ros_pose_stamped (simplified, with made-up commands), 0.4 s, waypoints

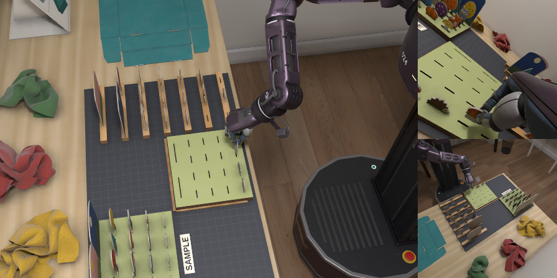R 538 18 82, 7 -1 -100, 99 -12 8, 0, tips 13 32 105, 14 43 105, 5 37 58, -9 34 51, -18 34 46. Base. Camera 727 744 1206, -9 -55 -83, -99 16 0
pose: {position: {x: 0.5382, y: 0.0181, z: 0.0820}, orientation: {x: 0.749, y: 0.662, z: 0.024, w: 0.029}}
gripper: {position: 0.0000}
thumb: {thumb_x: 0.0126, thumb_y: 0.0316, thumb_z: 0.1050}
index: {index_x: 0.0142, index_y: 0.0426, index_z: 0.1053}
middle: {middle_x: 0.0055, middle_y: 0.0369, middle_z: 0.0576}
ring: {ring_x: -0.0087, ring_y: 0.0342, ring_z: 0.0512}
little: {little_x: -0.0180, little_y: 0.0338, little_z: 0.0463}
base: {forward: 0.0000, left: 0.0000, turn_left: 0.000}

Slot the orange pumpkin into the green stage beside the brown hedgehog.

pose: {position: {x: 0.5381, y: 0.0183, z: 0.0739}, orientation: {x: 0.748, y: 0.662, z: 0.025, w: 0.029}}
thumb: {thumb_x: 0.0135, thumb_y: 0.0373, thumb_z: 0.1030}
index: {index_x: 0.0148, index_y: 0.0407, index_z: 0.1041}
middle: {middle_x: 0.0052, middle_y: 0.0369, middle_z: 0.0582}
ring: {ring_x: -0.0084, ring_y: 0.0340, ring_z: 0.0517}
little: {little_x: -0.0176, little_y: 0.0337, little_z: 0.0462}
base: {forward: 0.0001, left: -0.0001, turn_left: 0.000}
